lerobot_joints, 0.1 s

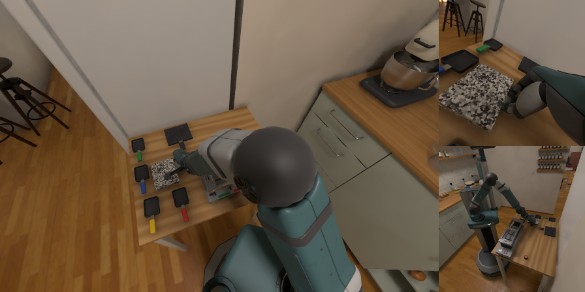R joints -74 34 116 -10 25, 189 548 19, -22 16 -96, 59 81 0, 5, tips 15 33 124, 16 61 125, 6 45 64. Torso joints 639. Base. Head 33 56. Camera 0 212 698, 47 30 -83, 54 -84 0
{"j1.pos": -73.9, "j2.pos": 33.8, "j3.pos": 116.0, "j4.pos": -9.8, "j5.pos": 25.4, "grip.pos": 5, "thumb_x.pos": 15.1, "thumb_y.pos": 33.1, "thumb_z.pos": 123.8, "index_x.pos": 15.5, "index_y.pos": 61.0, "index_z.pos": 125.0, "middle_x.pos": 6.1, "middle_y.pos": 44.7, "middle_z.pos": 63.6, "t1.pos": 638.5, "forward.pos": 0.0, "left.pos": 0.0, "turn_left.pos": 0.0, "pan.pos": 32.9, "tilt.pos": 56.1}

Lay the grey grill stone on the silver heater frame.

{"j1.pos": -74.2, "j2.pos": 32.1, "j3.pos": 115.8, "j4.pos": -7.9, "j5.pos": 25.2, "grip.pos": 0, "thumb_x.pos": 16.5, "thumb_y.pos": 46.2, "thumb_z.pos": 119.7, "index_x.pos": 17.4, "index_y.pos": 49.1, "index_z.pos": 121.0, "middle_x.pos": 6.1, "middle_y.pos": 44.7, "middle_z.pos": 63.5, "t1.pos": 638.7, "forward.pos": 0.0, "left.pos": 0.0, "turn_left.pos": 0.0, "pan.pos": 32.9, "tilt.pos": 56.1}
